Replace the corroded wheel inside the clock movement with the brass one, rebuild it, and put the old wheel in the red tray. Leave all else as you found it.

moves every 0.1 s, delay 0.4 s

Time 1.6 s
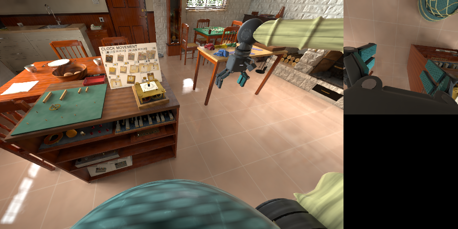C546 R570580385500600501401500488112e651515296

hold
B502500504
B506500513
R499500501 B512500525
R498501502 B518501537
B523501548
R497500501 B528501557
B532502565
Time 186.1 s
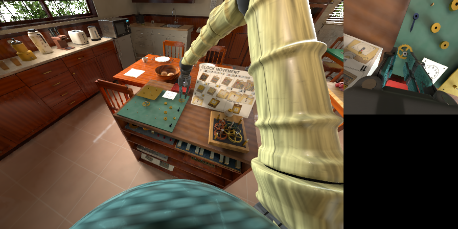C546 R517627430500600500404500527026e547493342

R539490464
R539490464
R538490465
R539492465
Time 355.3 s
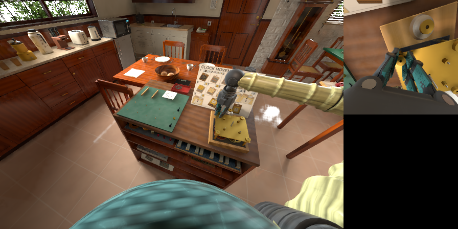C546 R569624377500600500559500419019e663562302

R499500500499551499500
R499500500500552500500
R499500500500552500500e500501500
R499500500500551500500
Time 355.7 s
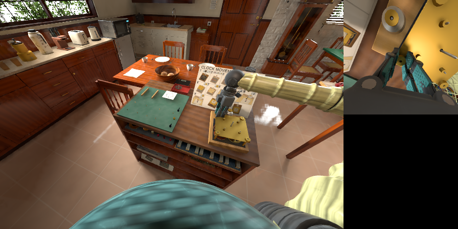C546 R569625377500600500485500401019e663561302

R499500500500551500500
R499500500500552499500
R499500500500552499500e500501501
R499500500500552500500
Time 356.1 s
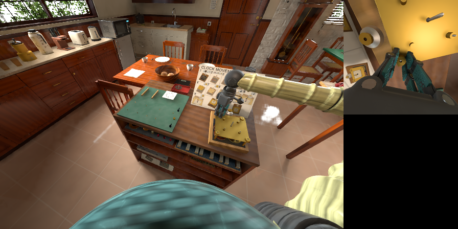C546 R569625377500600500420500440019e663562302

R499500500500552500500
R499500500500552499500
R499500500500551499500e500500500
R499500500500551500500
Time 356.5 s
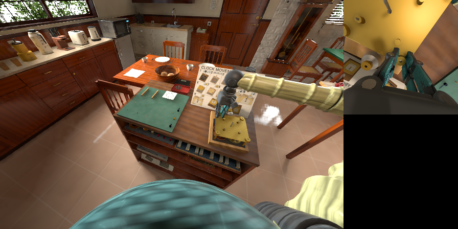C546 R569625377500600500401500514019e663562302

R499500500500551500500
R499500500500551499510e500500501
R499500500500537500508
R500500500500515500500
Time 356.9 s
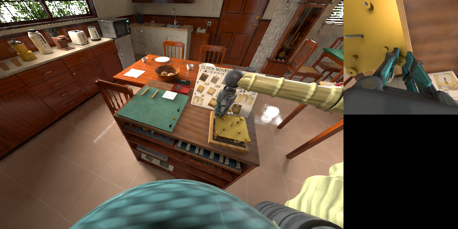C546 R569624377500600500440500580019e663560302

hold
hold
R499500499500485500500
R499500499500463500500
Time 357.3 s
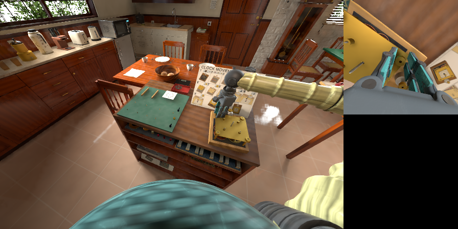C546 R569624377500600500497500600028e663560302

R499500500500451500500
R499500500500448500500e500504501
R500500500499448500500
R500500500500449500500
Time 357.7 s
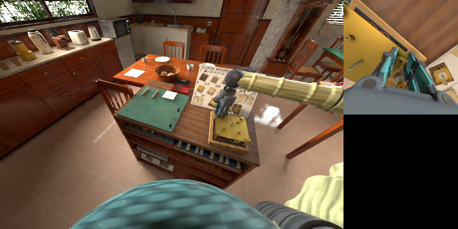C546 R569624377500600500481500598028e663560302

R499500499500449500500
R499500499500448500500e500502500
R499500500500448500500
R500500500500448500500
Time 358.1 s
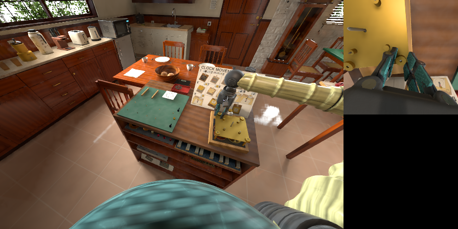C546 R569625377500600500418500557028e663561302

R499500500500449500500e501503500
R499500499500449500500
R500500500499449500500
R500500500500449500500
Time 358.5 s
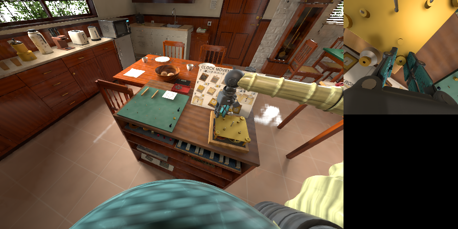C546 R569624377500600500402500482028e663561302

R499500500500448501500e500503500
R499500500500448500500
R500500500500448500500
R499500500500448500500e500501500
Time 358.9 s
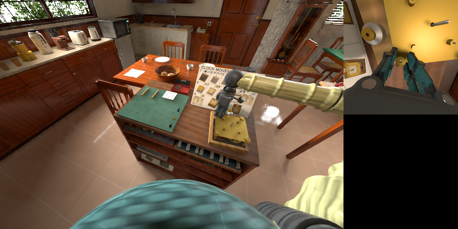C546 R569625377500600500442500418028e663561302

R499500499500449501500
R499500499500449501500
R499500500500448500500e500502501
R499500500500448500500
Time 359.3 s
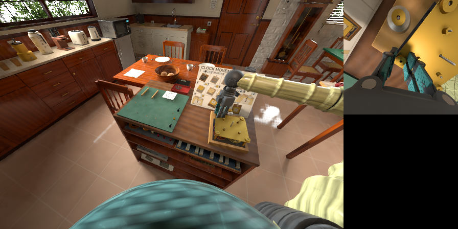C546 R569625377500600500517500401028e663562302

R500500500500449500500
R500500499500449500500e500502500
R499500499500448500500
R499500500500458500484
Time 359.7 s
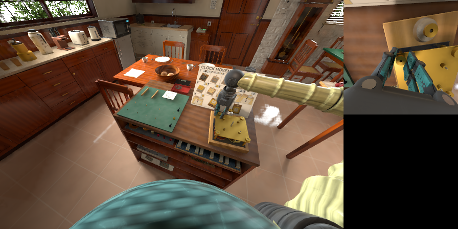C546 R569625377500600500582500442028e663562302

R499500500500479500500
R500500500500494500500
hold
hold
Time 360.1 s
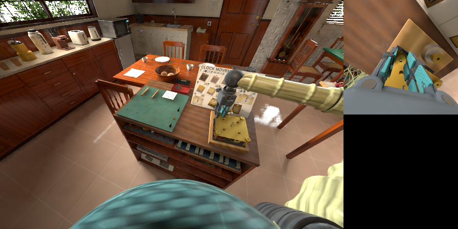C546 R569624377500600500599500514028e663562302

hold
R499500500500522500504
R499500500500543500500e500501500
R499500500500550500500
R499500500500551500500
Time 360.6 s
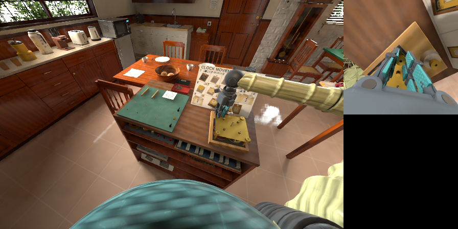C546 R569625377500600500597500525019e663562302

R499500500500552500500e500500500
R499500500500551499500
R500500500500551499500
R499500500500552500500e500500500
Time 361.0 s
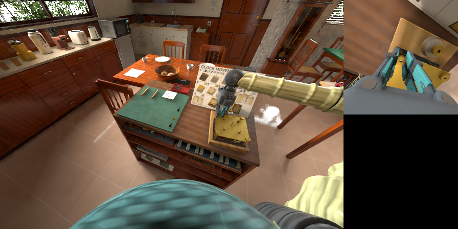C546 R569624377500600500597500475019e663562302

R499500500500552500500
R499500500500551500500e500502501
R499500500499552500500
R499500500499552500500
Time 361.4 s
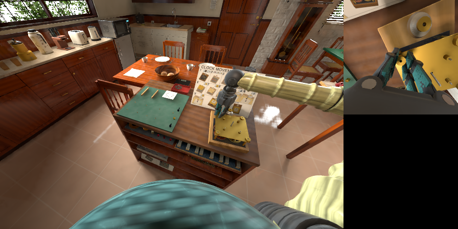C546 R569624377500600500552500414019e663561302

R499500500500545499500
R499500500500531500500
R499500500500521500500e500502500
R500500500500518500500
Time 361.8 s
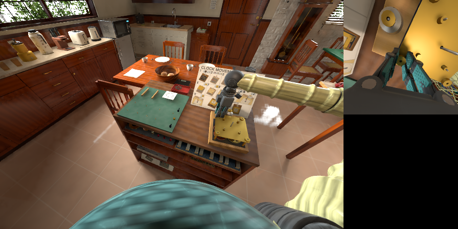C546 R569625377500600500477500403019e663563302

R499500500500517500500
R499500500500517500500
R499500500500519500500
R499500500500531500500
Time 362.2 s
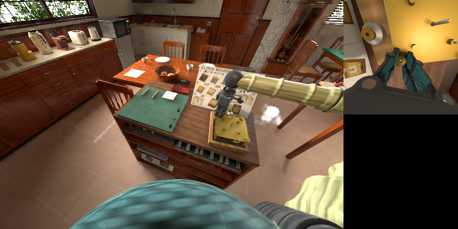C546 R569625377500600500432500427019e663561302

R499500500500544500500e500501500
R499500500500551500500
R499501500499551500500
R499501500499540500500e500501501
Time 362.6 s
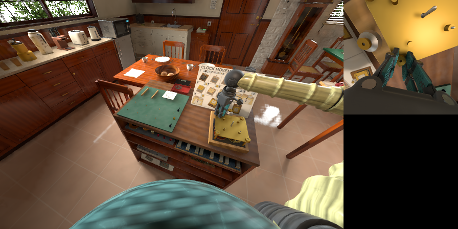C546 R569625377500600500415500447019e663561302

R499501500499527500500
R499501500499519500500
R499501500500517500500
R499501500500517500500
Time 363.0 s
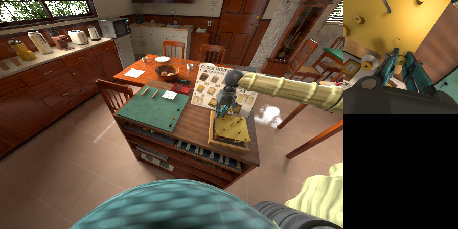C546 R569624377500600500401500514019e663560302

R499501500499517500500
R499501500499523500500
R499501500500537500500e500501500
R499501500500548500500
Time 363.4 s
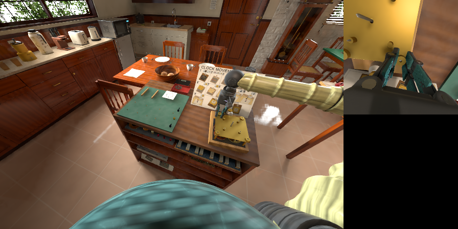C546 R569625377500600500411500547019e663561302

R499501500499551500500
R499501500499548500500e500502501
R499501500500536500500
R499501500500523500500
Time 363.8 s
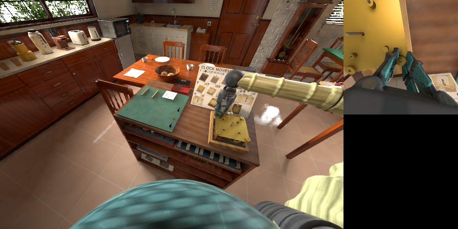C546 R569625377500600501436500577019e663560302

R499501500500511500500
hold
hold
R499500500
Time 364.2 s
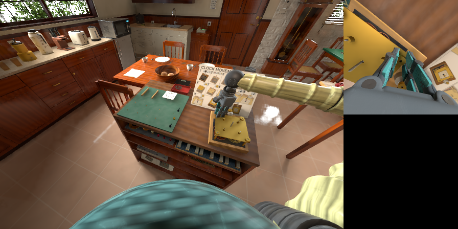C546 R569625377500600500497500600019e663561302

hold
hold
hold
R499500500500500500500
hold
hold
hold
R499500500500500500510
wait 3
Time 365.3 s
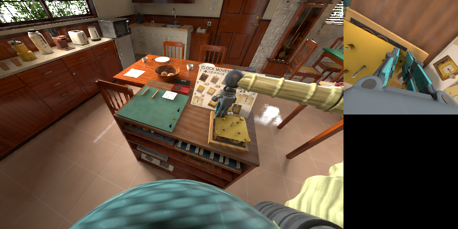C546 R569625377500600500507500600019e663561302

hold
hold
R500499500
R500492499500499500500
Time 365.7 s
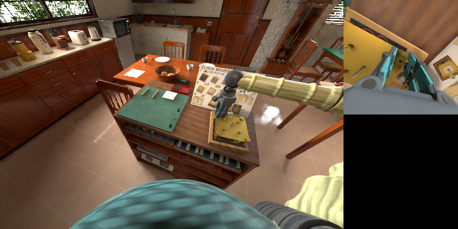C546 R569625377500600500507500600030e663561302

R499482500500498500500
R494476505500495500500
R487476511500492499540
R477486520500488499540
R468497529500486500540e474489538
R463504534499485500540e470494543
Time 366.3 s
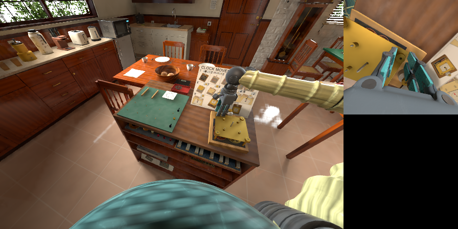C546 R569620378499600500504500600030e663560302

R461506535500484500540
R460507535501483500529
R460506535501483501500
R461507535501484500500e463499537
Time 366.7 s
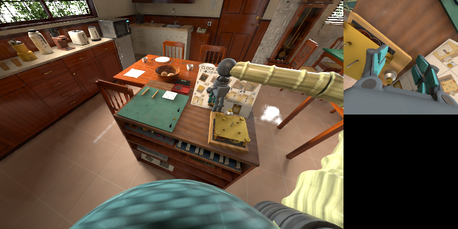C546 R558615388500600500486500599075e656554313

R461508536501484500500e462504536
R461509536501484501500
R461509536501484501500
R461508535501484500500e458504530
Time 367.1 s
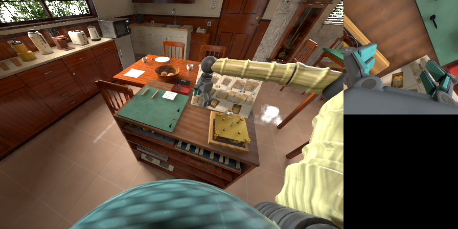C546 R541618403500600499462501592112e640551331

R461508535501484500500e458507528
R461509535501484500500e457507526
R461508536501483501500e454506525
R461509535501483501500e453508523
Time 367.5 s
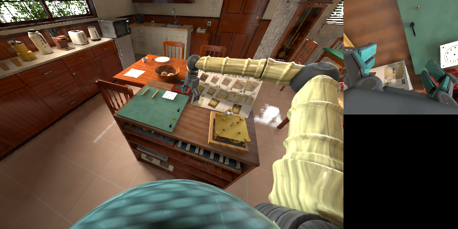C546 R524622418500600499440501580112e622552346

R462508535502484500500e454510520
R466508532502486500500e457511517
R470507528501488500500e459509514
R477510521501490500500e468509510
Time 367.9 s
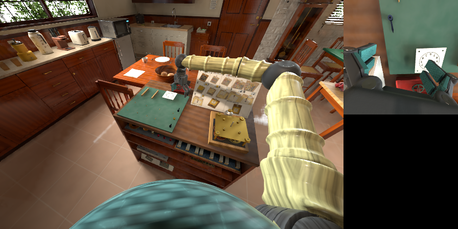C546 R507626434500600498422501563112e602555358

R483514515502491500500e478511507
R491518509502493500500
R496522504501495500500
R500516502501497501500
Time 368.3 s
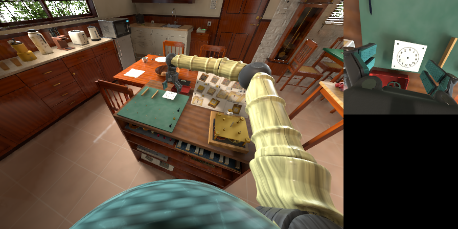C546 R492629447500600499411501546112e582559365

hold
hold
hold
hold
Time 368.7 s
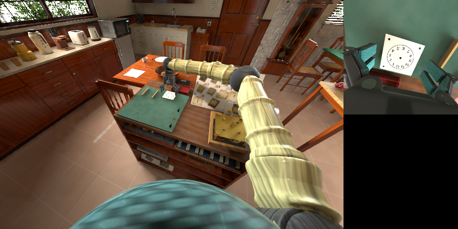C546 R488637450500600500407501537112e575564368

hold
hold
R500500500
R500500500
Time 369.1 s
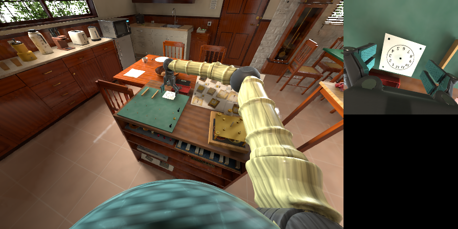C546 R489638450500600500407500536112e576564368

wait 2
R500509500
R500518501
R500518501e499512501
R501511500
R500505499
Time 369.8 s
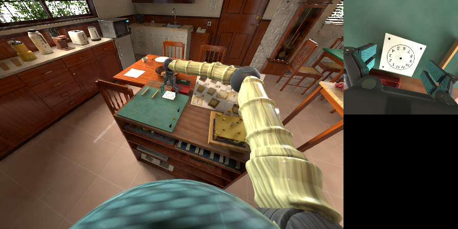C546 R489638450500600500407499537112e576564368

hold
hold
R500500500500501500482
hold
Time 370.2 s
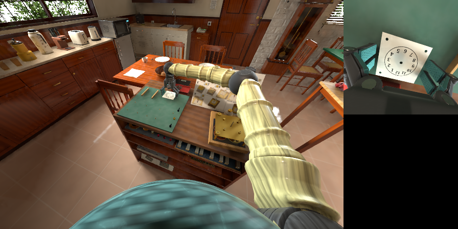C546 R489645450500600500407500537112e575568368

hold
hold
hold
hold
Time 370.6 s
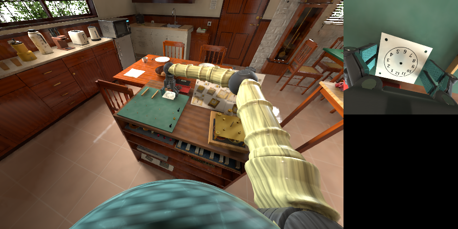C546 R489645450500600500407500537104e575568368

R500488499
R502477497500499499500
R510472489
R519475478e531487491
R529481469499499501500e545490486
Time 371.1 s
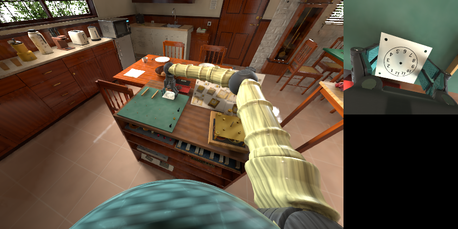C546 R489644450500600500407500537099e575568368

R536487463e551490482
R538488460499499500500e552491479
R537488459e550493477
R537489459499499500500e548493475
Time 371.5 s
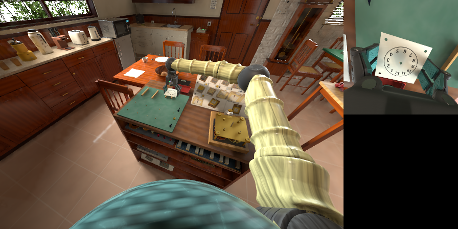C546 R495634444500600501407500536099e583562366

R537488459499498500500e546492473
R538488459e545494471
R538489459498499499500e543497470
R538489459e542498468
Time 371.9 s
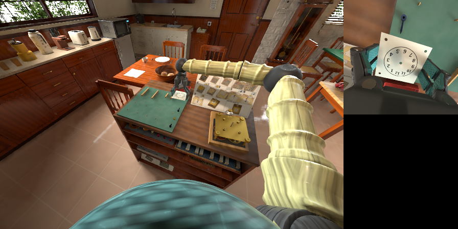C546 R511629427500600501406499535099e605558357

R537489459499499500500e542499465
R537488459499499500500e541501463
R538489458499499500500
R537489459499498500500
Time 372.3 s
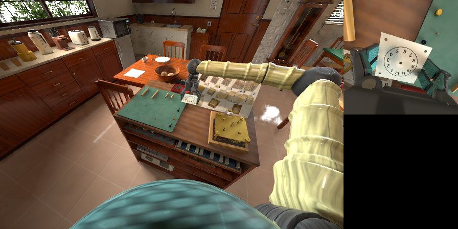C546 R528624410500600501406500533099e625555344

R537489459
R538488459499499499500e533509457
R537488460499499499500
R537489460
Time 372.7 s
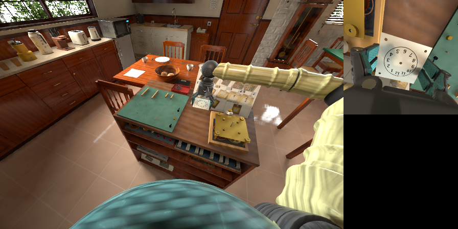C546 R544620392499600501405499531099e643555328

R537490460499499500500
R535491462
R531493466499499499500
R524499473499499499500
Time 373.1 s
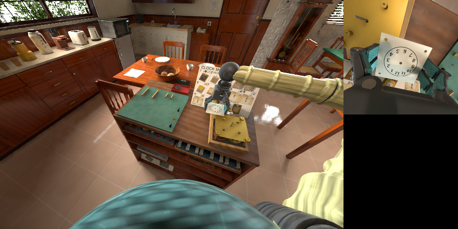C546 R561615375500600501405499530099e659558308

R518505480
R511512488
R505516494499499500500
R501512498
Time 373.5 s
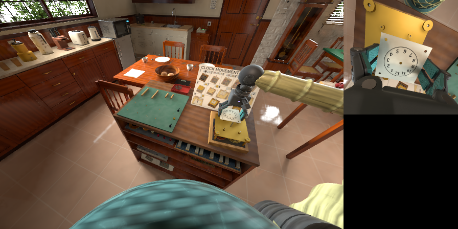C546 R576612359500600501404499528099e670564287

R499504499
hold
hold
hold
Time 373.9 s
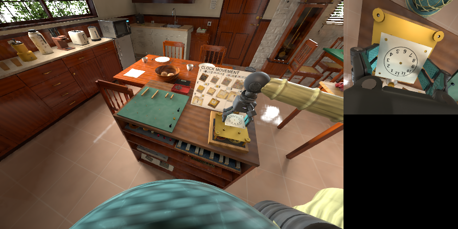C546 R580618355500600500404500527099e673568279

hold
hold
R499499500
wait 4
R499500500
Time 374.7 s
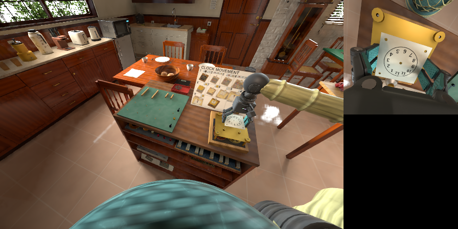C546 R580618355500600500404500527099e673568279

R499502500
R499504500
R499505500
R499505500
R499504500
R499505500
R500505500
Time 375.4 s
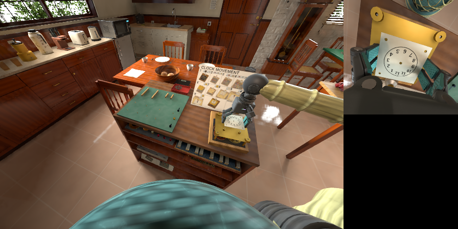C546 R580619355500600500404500527099e673568279

R500505500
R500504500
R499505500
R499505500
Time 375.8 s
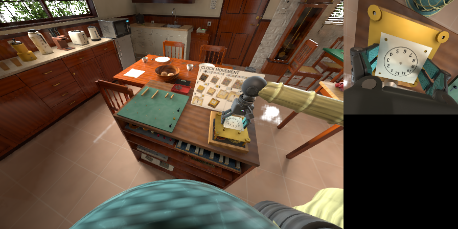C546 R580622355500600500404500527099e673568279

R499505500
R500504500
R500505500
R499504500
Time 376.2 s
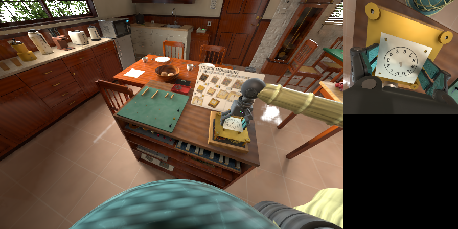C546 R580624355500600500404500527099e673569279

R499503500
R499499500
hold
hold
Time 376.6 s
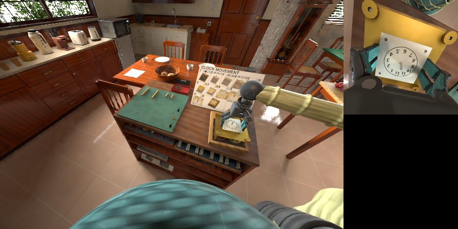C546 R580627355500600500404500527099e673569279

hold
hold
hold
R499500500500500499513
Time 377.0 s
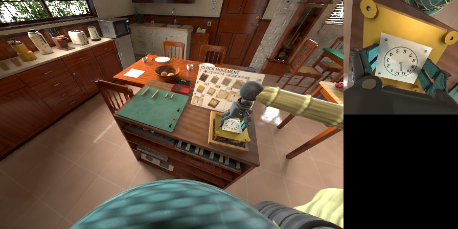C546 R580627355500600500404500527099e673569279

hold
hold
hold
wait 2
R499497500
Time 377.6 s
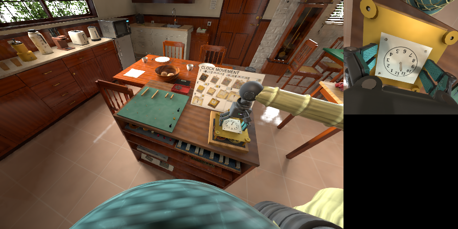C546 R580627355500600500404500528112e673569279

R499487500
R499476500
R498464500
R495459501500500500460
R484470503500500500460
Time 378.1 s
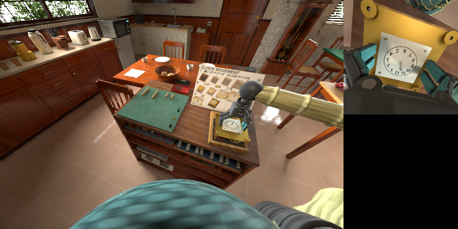C546 R580626355500600500404500527112e673569279

R471485506500500500460
R459499508499500500460
R451506510499500500460e478482547
R448510510500500500460e474485550
